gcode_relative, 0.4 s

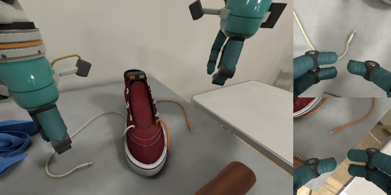R 421 -216 958, 18 -1 -98, 83 -54 16, 14, tips 0 -16 129, 12 15 130, -12 15 131. L 386 100 878, 0 1 -100, -83 -55 -1, 12, tips 0 15 129, 12 -14 130, -12 -14 130. Base. Head -12 30. Camera 197 -19 1060, 85 -18 -50, -21 -98 0

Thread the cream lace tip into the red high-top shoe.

T1 G91 G1 X0.0 Y0.0 Z0.0 A0.0 B0.0 C0.0 S13.9
T2 G91 G1 X-7.3 Y-9.0 Z-14.0 A-0.3 B0.3 C0.0 S12.5
